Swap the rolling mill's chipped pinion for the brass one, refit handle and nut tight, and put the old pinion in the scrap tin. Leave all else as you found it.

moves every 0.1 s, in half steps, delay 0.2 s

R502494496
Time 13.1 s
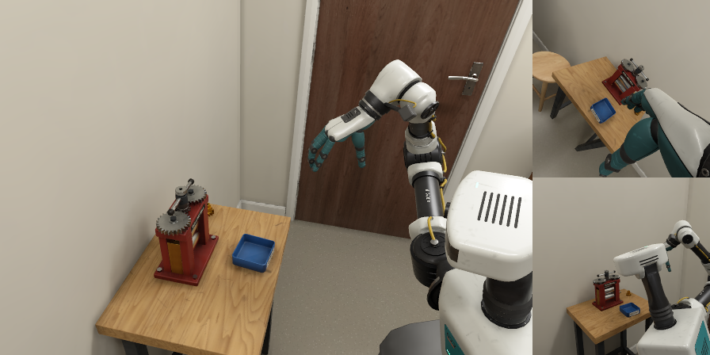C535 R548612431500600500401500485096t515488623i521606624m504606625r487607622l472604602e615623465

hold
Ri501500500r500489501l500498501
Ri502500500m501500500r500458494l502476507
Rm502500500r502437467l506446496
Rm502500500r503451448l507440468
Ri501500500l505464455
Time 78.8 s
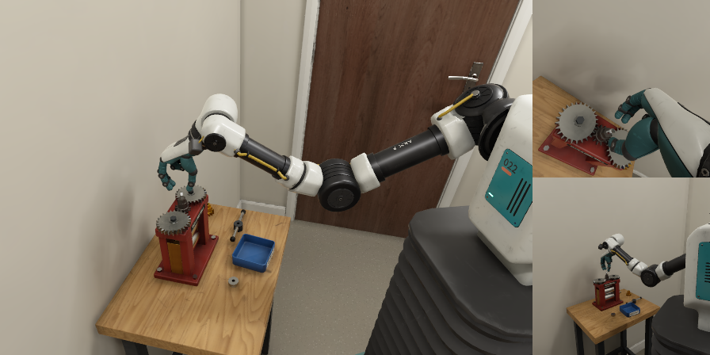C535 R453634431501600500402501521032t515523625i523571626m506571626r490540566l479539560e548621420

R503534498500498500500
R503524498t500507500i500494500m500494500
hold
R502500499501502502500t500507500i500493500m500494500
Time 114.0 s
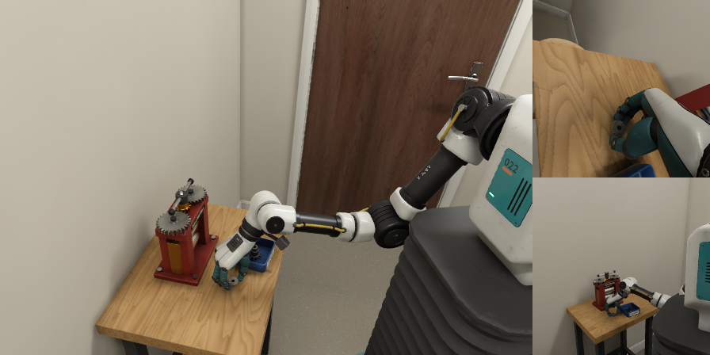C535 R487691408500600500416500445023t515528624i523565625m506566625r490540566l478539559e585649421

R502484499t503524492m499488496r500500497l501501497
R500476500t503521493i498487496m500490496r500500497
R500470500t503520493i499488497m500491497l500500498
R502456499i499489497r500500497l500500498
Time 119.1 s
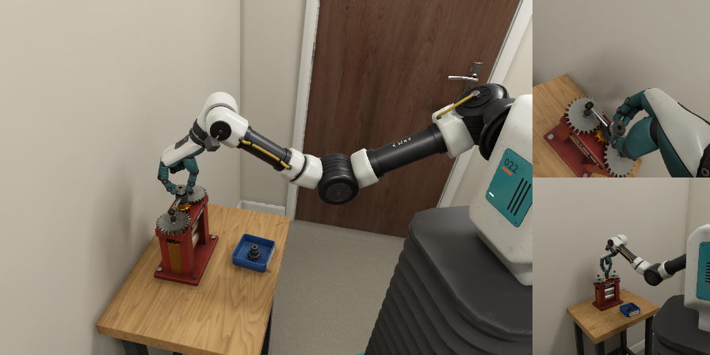C535 R453633431500600499402500519020t515529624i524564625m506564624r489543556l478542551e548620422

R500498500502608499500
R500498500502604499500t502518495i498491497m500495498
R501496502503598500500t503520494i498490497m500494498
R503496500503568500500
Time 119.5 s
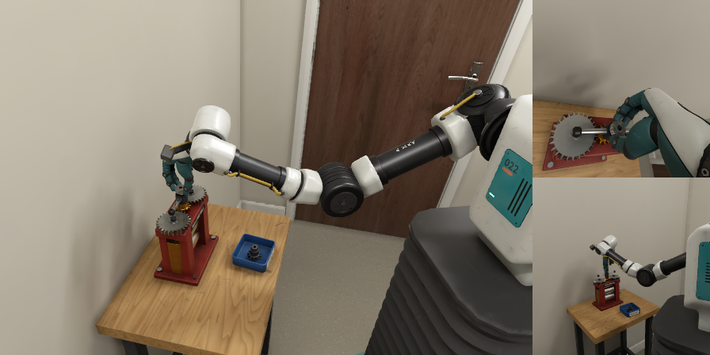C535 R453633431500600499435501576020t514528624i524563625m506564624r489543556l478542551e544613410

Rt504521494
Rt504520494
hold
Rt504519494i498492497
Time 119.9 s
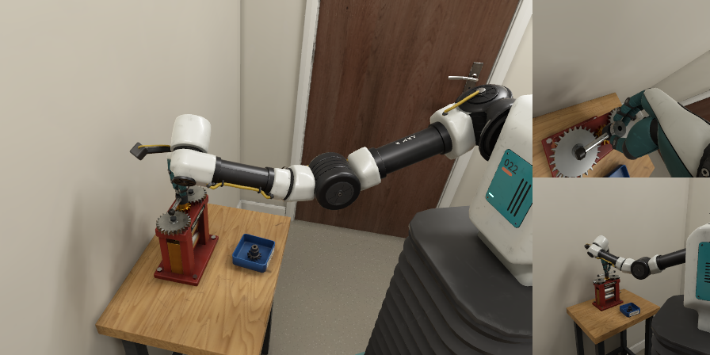C535 R453633431499600500460500592020t514528624i524563625m506563624r489543556l478542551e541607407

Rt502511497i499495499m500497499
Rt500502500i500499500m500499500
R501494502500486500500t500498500i500502500m500502500
R501496502500450500500t500497500i500504500m500504500
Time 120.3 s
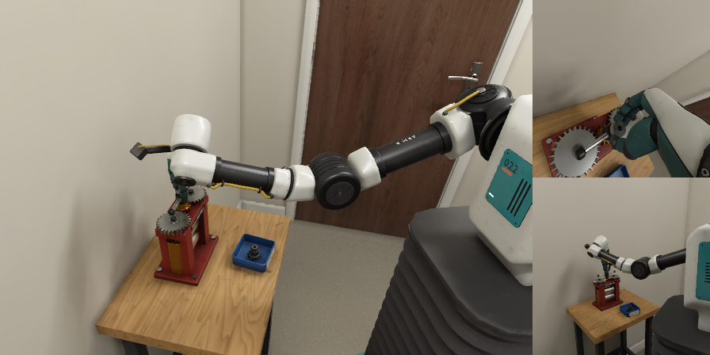C535 R453633431500600500459500591022t514527624i524564625m506564624r489543556l478542551e541607407

R503496500500420500500t500496500i500506500m500506500r500499501l500499501
R504496499502400499500r501497503l500500503
R504494499500390500500t500498500i500504500m500503501r500498506l500499504
R503496498500388500500m500502501r500499504l501497504
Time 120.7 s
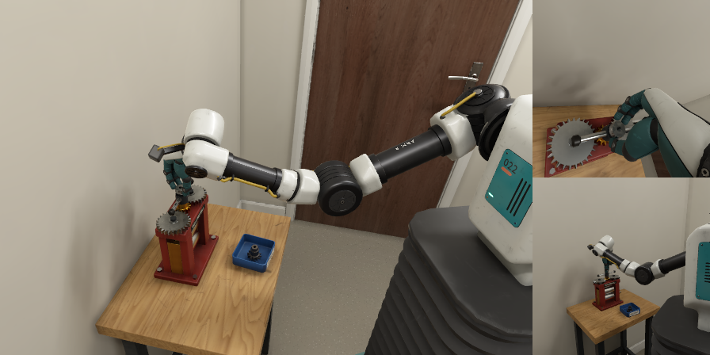C535 R453633431500600500421500561032t514523624i524569625m506569624r490541557l478541552e546617412

R502496499500386500500t501500500r500500503l501498504
R500496497498386501500r500500502l501499504
R502494496498388501500t501506500i500496500m500495500r500500504
R503494498498390501500r500500504
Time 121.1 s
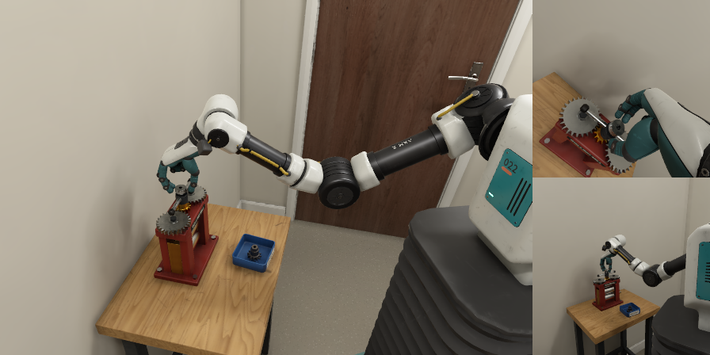C535 R453633431501600501401501485034t515522624i524571625m506571625r490540562l478539558e547619427

R503494498498396501500t500505500i500496500m500495500
R503494498497426500500t500504500i500496500m500496500
R503494498497466500500t500501500i500500501m500499500
Rt501515495i499494498m500494497r500501498l500500499
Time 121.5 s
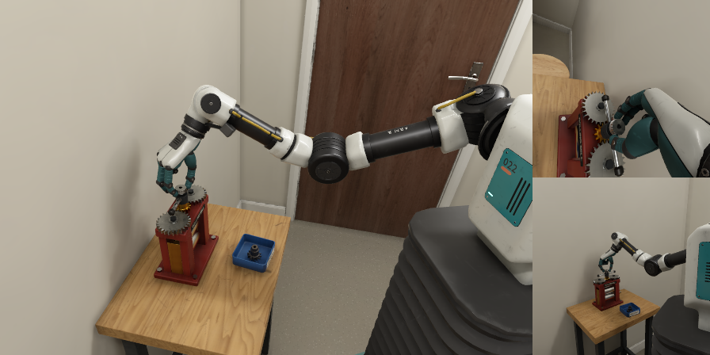C535 R453633431500600500434500425023t515528625i524567625m506565625r490540566l479539559e541606434

R504496499500502500500t502527490i498488496m500489495r500500497l501500497
R503496498500524500500t502527490i498487496m500488495r500500497
R502496496500560500500t502525491i498487496r500500497l501501497
R502496496500586500500t502523492r500500497
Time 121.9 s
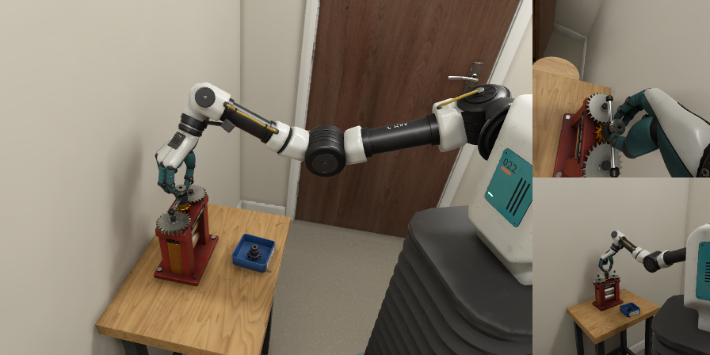C535 R453633431500600500428500431019t516530624i523566625m506564625r490540563l479539557e542607435

R503496498500602500500t501521492i499489497m499490496r500500497l500500498
R500496497501610502500t501520494i499491498m499491497r500500497l500500498
R500496497503616500500t501518494m500492497l500500498
R499496498502616499500t502517495i499493498m500493498r500501497l500501498
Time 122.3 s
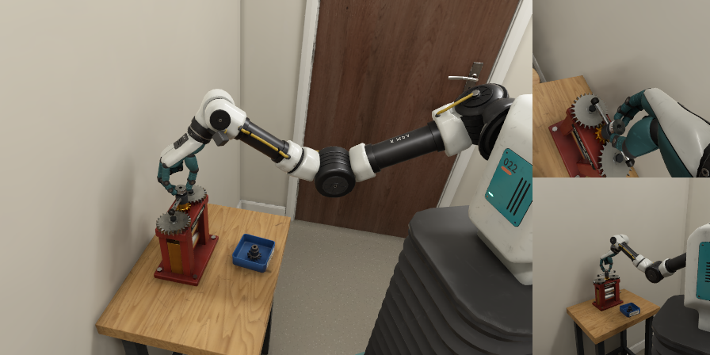C535 R453633431500600499401500487019t515530624i524565625m506563625r490540560l479540554e548619427

R500496500502614499500t502515495i499494498m500494498l500501498
R500496500503612500500t502514496i499495498m500495498
R500496500503608500500t502513496i499496499m500496498r500501499l500501499
R500496500503598500500t502511497i499497499m500497499
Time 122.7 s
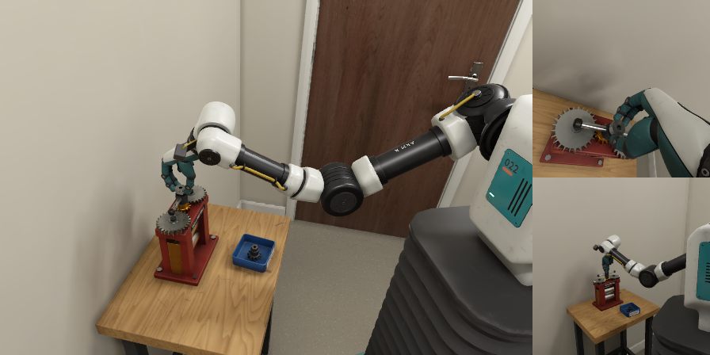C535 R453633431500600499429501571020t514528624i524564625m506563625r490541557l478541551e546616412

R502494499503564500500t501505499i500499500m500499500
R503494500502522499500t501500500i500501500m500501500r500499501l500499501
R501496502500470500500t501498500i500503500m500503500
R503496500500430500500t501496500i500506500m500505500
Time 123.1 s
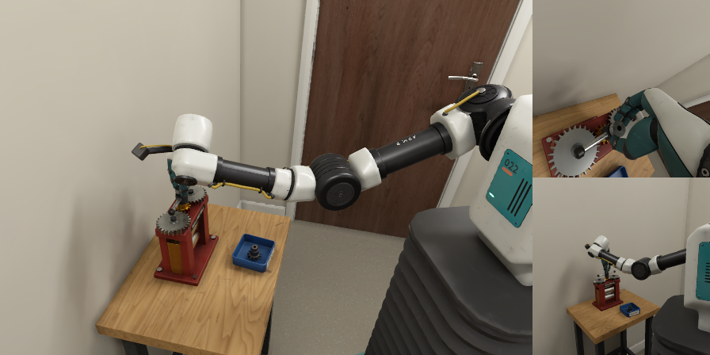C535 R453633431500600500459500591022t513527624i524565625m506564625r490541557l478541551e541607407

R504496499500406500500t501496499m500507500r500500503l501499502
R503496500502394499500t501497500r500500504l501498503
R502496499500388500500t501499500r500499504l501499505
R502496496500386500500r500498503
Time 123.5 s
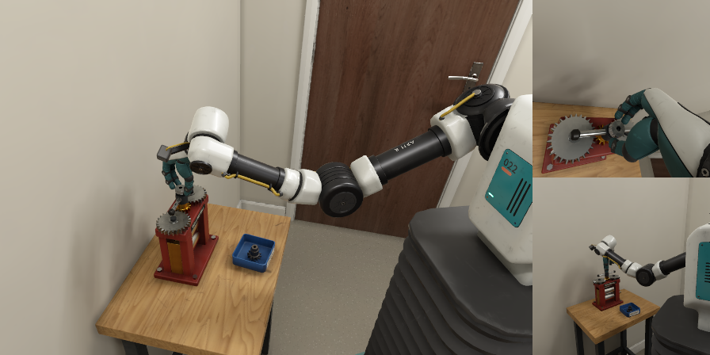C535 R453633431500600500414501552033t515522624i524570625m506570625r490540560l479539554e547618414

R502496496500386500500r500500502l500500503
R502496499498386501500r500500502
R502494499498390501500t500505500i500497500m500496500r499501503l500500502
R503494498498396501500
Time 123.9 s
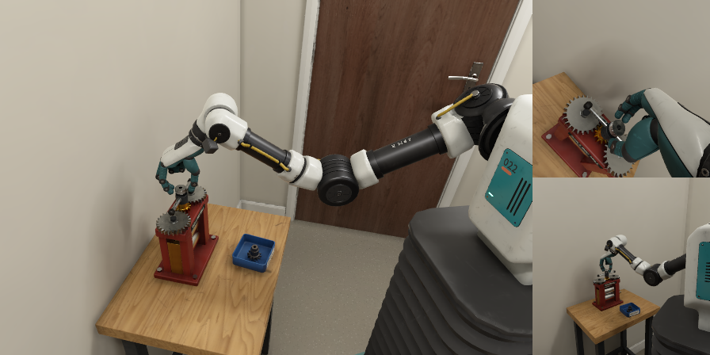C535 R453633431500600501404501473034t515522624i524571625m506571625r491539564l479539558e547618429

R503494498497412500500t500504500i500497500m500496500
R503494498497448500500t500504500i500497500m500496500
Ri500497500m500496500
R504498499500500500500t500499500i500496500
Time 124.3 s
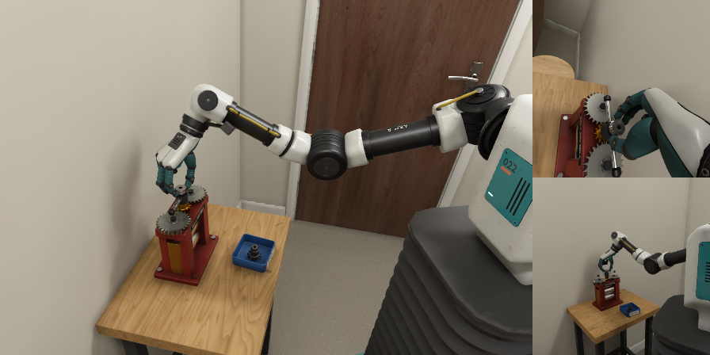C535 R453633431500600500436500423025t515527624i524567625m506566625r490540566l479539560e541605434

R504496499500514500500t501509498i499497499m500497499r500500499
R504498499502546499500t502523492i498491497m500491496r500500497l500500498
R504498499502576499500t503531487i498486495m499486493l501500497
R503496498500598500500t503528489m499487494r500500497
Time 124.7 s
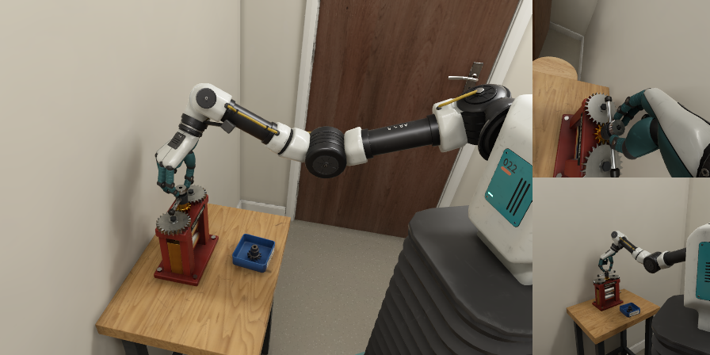C535 R453633431500600500427500432020t515530624i523566625m506564625r490540565l478539559e543609434

R502496496500608500500t504526490i498485495r500500497l501501497
R500496497501614502500t504525491m500489496
R500496497501614502500t504523492i498487496m500491497r500500497l500500498
R500496497500614500500t504521493i498489497m501493498r500501497l500500498
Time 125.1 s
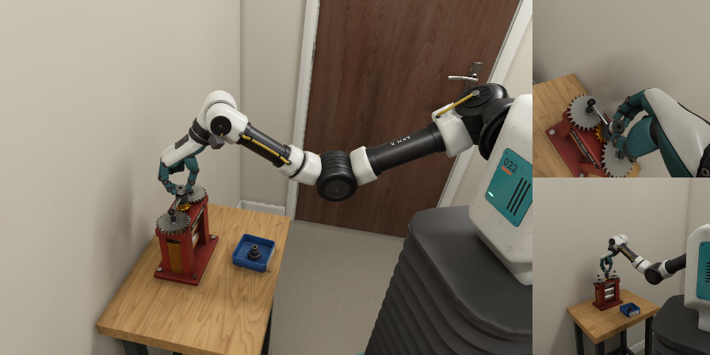C535 R454633431500600499400500500018t514530624i524565625m505562624r490540561l479540555e548620424

R499496498502614499500t504519494i498490498m501494498l500500498
R499496498502610499500t504517495i498492498m500495498r500501498l500501498
R499496498503602500500t504516495i498494498m500496498r500501498l500501498
R499496498503578500500t504514496i499495499m500497499
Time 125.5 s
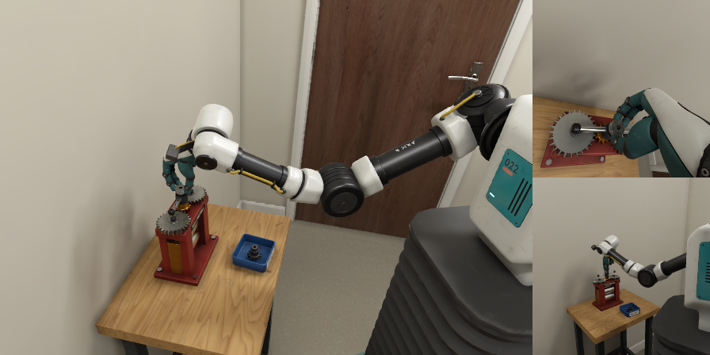C535 R454633431500600499438501578019t513529624i524564625m506562624r490541558l478541552e545615411

R500496500503540500500t504513497i499496499m500498499r500501499l500501499
R500496500502512499500t505514496r500502499
hold
hold
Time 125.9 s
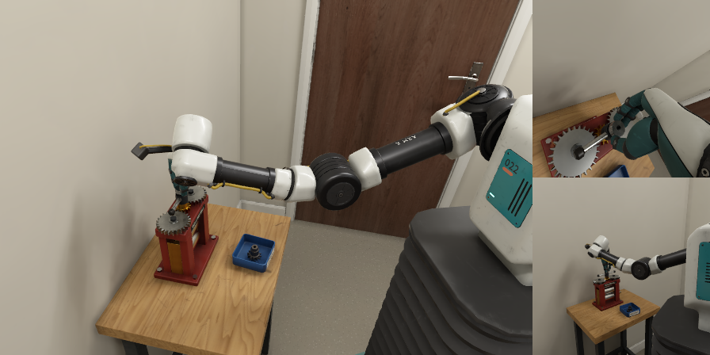C535 R454633431499600500461500592020t513528624i523564625m506562624r490542556l478542551e541607407

R502496499500500500500t505516496i499495499m500497499
hold
Ri499494498
hold
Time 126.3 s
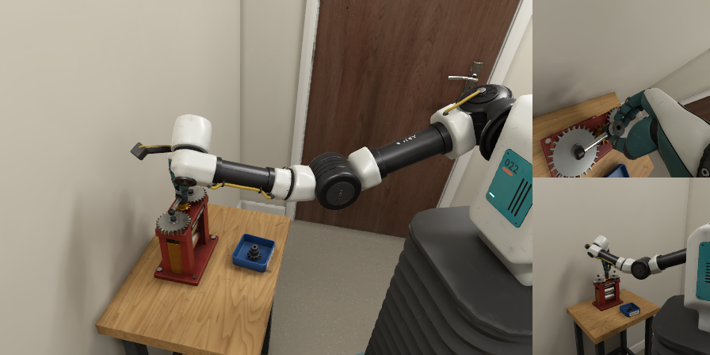C535 R454633431499600500461500592020t514529624i523565625m506562624r490543556l478542551e541607407

Rt505513497i499495499
Rt502506499i500498500m500499500
R497496500500496500500t500499500i500501500m500501500
R497498500500466500500t500497500i500503500m500503500
R499498498499430498500t500496500i500505500m500505500
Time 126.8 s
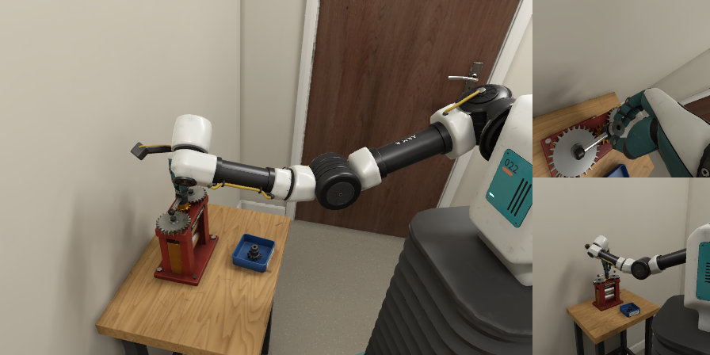C535 R453633431499600500461500592022t513527624i523565625m505563625r490543556l478542551e541607407

R503498500500406497500t502496500i500505500m500507500r500499504l501498502
R503494500500396500500l500499503
R503494498501390502500t501499500m501503501r500497504l501498505
R503494498501386502500r500499505
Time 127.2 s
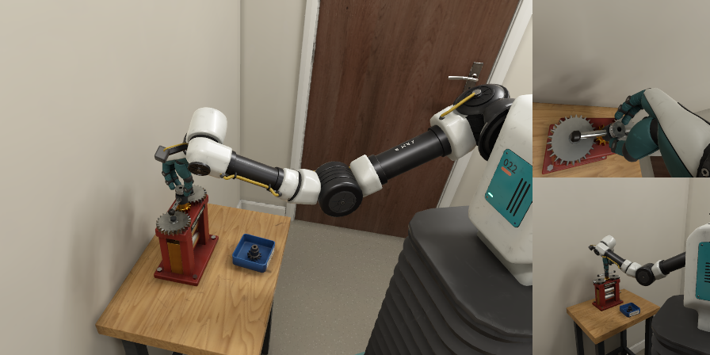C535 R453633431501600499415501553033t514522624i523570625m505570625r490542559l478540553e546618414

R503496498500386500500r500499505l500500502
R502496499500386500500r500500504l500500502
R502496499497390500500t500505500i500496500m500495500r500500503l500500503
R502494499497394500500
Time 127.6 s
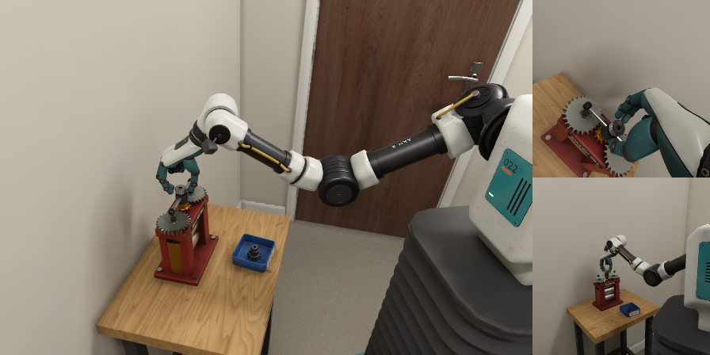C535 R453633431500600501403500475034t515522624i523571625m506571625r490540565l478540557e547618428

R503494498497408500500t500505500i500496500m500494500
R503494498498446501500t500504500i500496500
Rt501504499i500498500m500498499r500500499
Rt502515495i499494498m500494497r500500497l501500498
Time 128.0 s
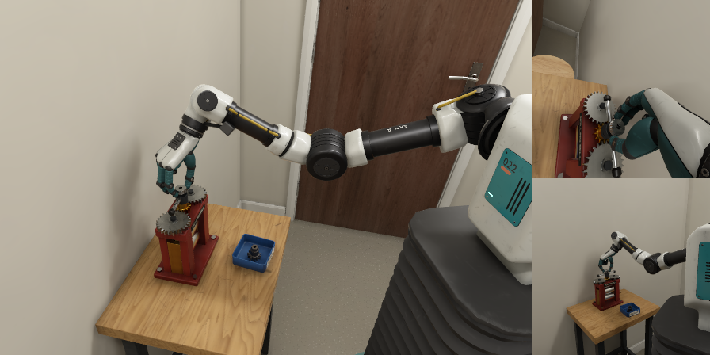C535 R453633431500600500437500423023t515527625i523566625m506564626r490540566l478539559e541605434

R503496498500510500500t503524491i499489496m499490495
R503496498500542500500t502521493r500500497l501500497
R502494496500574500500t503522492i498487496m499489496r500500497
R504494495500596500500t503524491i498487496r500500497l500500498
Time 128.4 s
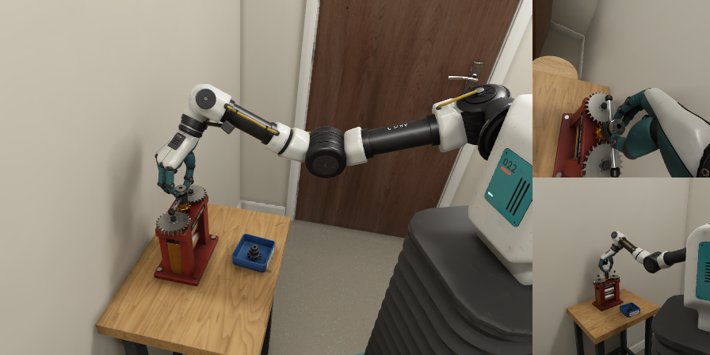C535 R453633431500600500428500431019t515530623i524566625m506562624r490540563l479539557e543609434

R502494496500606500500t503523492m500491497r500500497l500500498
R502494496500612500500t503521493i498488497m500492497r500500497l500501498
R500494497500616500500t504519494i498490497m500493497l500501498
R500496497501616502500t504518495i498491498m500495498r500501498l500501498
